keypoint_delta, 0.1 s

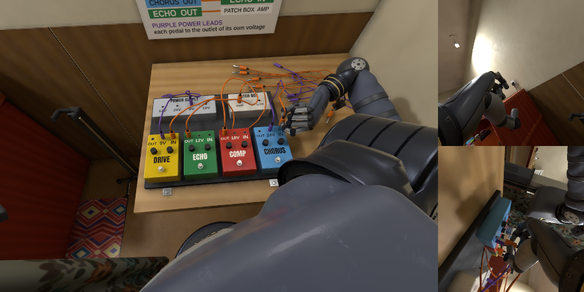R 166 435 325, -91 41 8, -9 -1 -100, 2, tips 19 34 106, 18 57 108, 6 45 62, -10 43 55, -22 42 50. L -505 303 155, -50 51 71, 29 86 -41, 33, tips 16 -14 110, 15 -80 110, 6 -43 74, -10 -40 66, -21 -39 60. Base. Head -35 60. Camera 529, 0 87 49, 100 0 0

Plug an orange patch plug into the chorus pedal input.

R501501498500500496500500505t501509495i502491495m500500500r500500500l500500500 L500500500499496502501504498t500500500i500500500m500500500r500500499l500500500 B500500500
